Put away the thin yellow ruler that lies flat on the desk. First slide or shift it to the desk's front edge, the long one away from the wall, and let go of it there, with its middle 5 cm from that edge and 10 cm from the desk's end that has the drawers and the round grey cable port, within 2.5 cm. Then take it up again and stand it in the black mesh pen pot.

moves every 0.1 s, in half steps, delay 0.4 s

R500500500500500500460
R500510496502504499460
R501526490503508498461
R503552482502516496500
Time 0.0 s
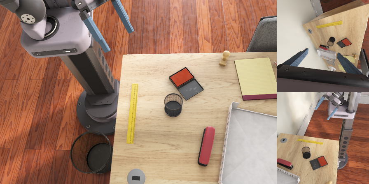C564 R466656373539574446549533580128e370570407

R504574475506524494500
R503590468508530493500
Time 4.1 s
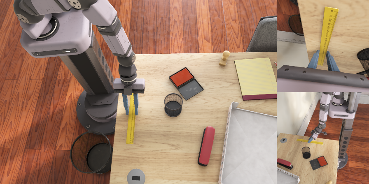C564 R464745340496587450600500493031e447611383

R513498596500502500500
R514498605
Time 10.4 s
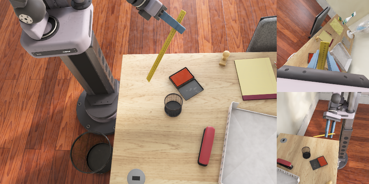C564 R521666389569571489529459414031e409573404

R517474417516528479500
R513482414516528479500
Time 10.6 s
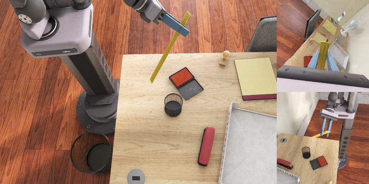C564 R524660381574565486516461409031e409573403

R511488415516528479500
R507500415516528479500
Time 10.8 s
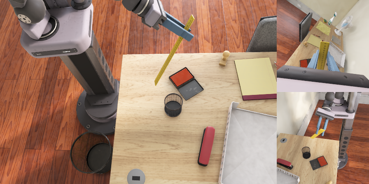C564 R527656373578560481504466406031e409573401

R505508416516528479500
R500520419519526480500
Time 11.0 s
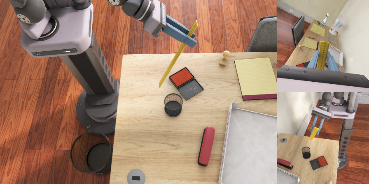C564 R529654364580555476491472404031e411574399

R493530428519526485500
R490530446515520489500
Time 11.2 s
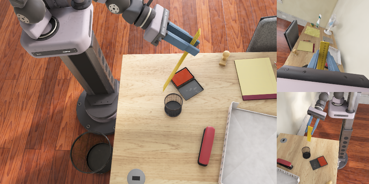C564 R530653354581551471479479404031e413575396

R492524466509514492500
R496514484
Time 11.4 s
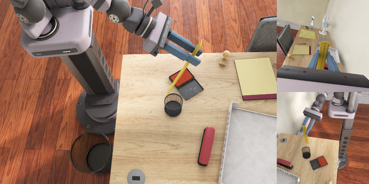C564 R531655345582546466468487406031e416577393

R498506497
hold
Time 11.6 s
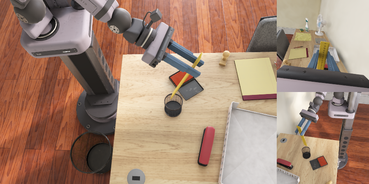C564 R530658338581545462459496409031e419579391

R498500501500500500500
R500502500
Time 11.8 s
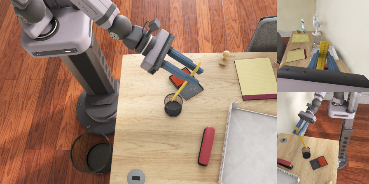C564 R529660335580544460455500411031e420580390

R504516500502500503500
R511534499504500507500
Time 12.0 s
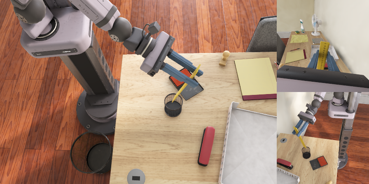C564 R529661335580544460455500411031e420580390

R516556496506500510500
R519572494506500515500
R518580492507500517500
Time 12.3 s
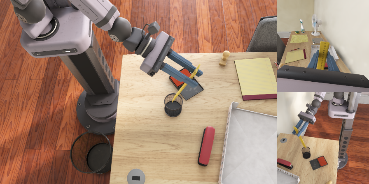C564 R529661334580544460455500411031e420580389

R515582494509500516500
R510574494508500514500
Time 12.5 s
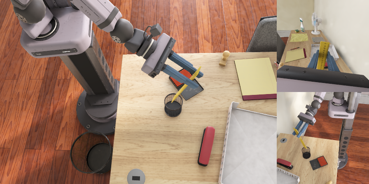C564 R530666334579547460455500411031e424583388

R509562495507500512500
R507548496505500509500
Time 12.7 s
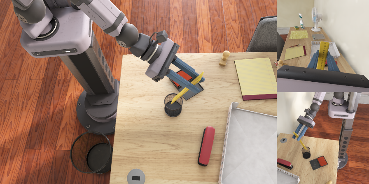C564 R532674333576553462455500411031e428587386

R505536497502500508500
R503530498502500508500
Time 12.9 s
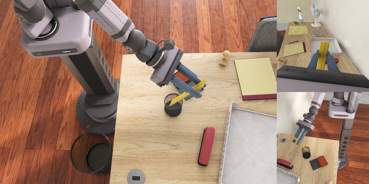C564 R534683333572559464455500411031e432591383

R502526499503500505500
R502520499502500503500
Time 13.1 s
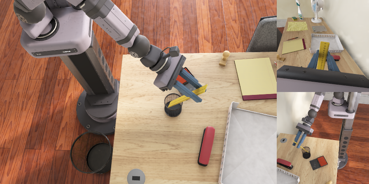C564 R535690332570562465455500411031e435595382

R502514499501500502540
R502506499501500502540
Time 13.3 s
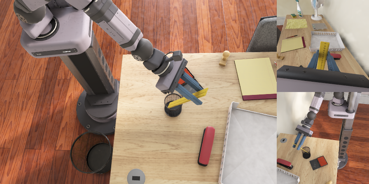C564 R535693332568565466455500411031e436597381

R500500500500500500540
R500500500500500500514
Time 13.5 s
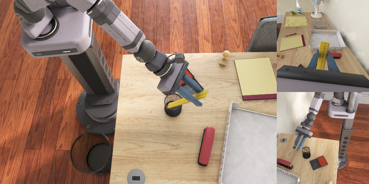C564 R536696332567566466455500411031e437598381

hold
hold
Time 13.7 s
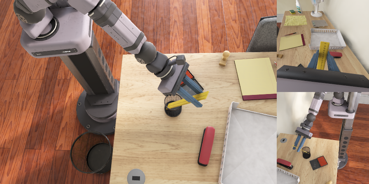C564 R536698332566567467455500411057e438599381

hold
hold
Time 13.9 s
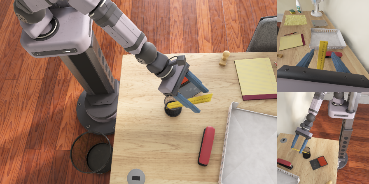C564 R536698332566567467455500411086e438599381

R490488506
R476476511
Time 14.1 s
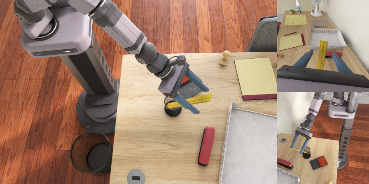C564 R536698332566567467455500411085e438599381

R463462519
R452452525
R449448527
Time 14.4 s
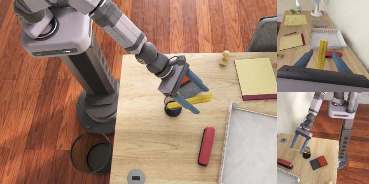C564 R536697332566567467455500411085e437598381

R449450524
R461462520
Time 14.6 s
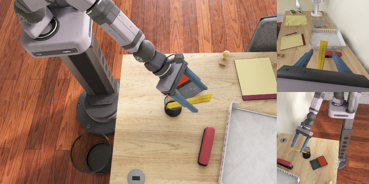C564 R533694333566567467455500411085e434593383

R475476512
R490490506
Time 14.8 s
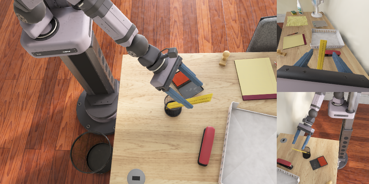C564 R527688336567567466455500411085e428587386

hold
R500500500
